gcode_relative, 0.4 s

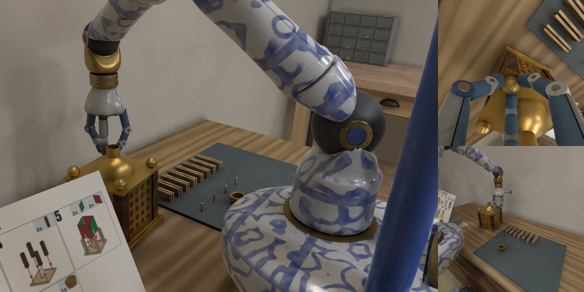R 576 23 167, 0 -1 -100, -99 -13 0, 21, tips 0 -19 147, 16 10 147, -16 10 147. Base. Camera -61 612 542, 46 -80 -39, -85 -52 6

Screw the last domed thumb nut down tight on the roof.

G91 G1 X0.2 Y-0.2 Z-0.1 A0.2 B0.4 C50.1 S27.7
M100 (thumb) 0.0 -3.3 -0.6
M100 (index) 4.0 2.4 0.1
M100 (middle) -3.8 1.7 0.1
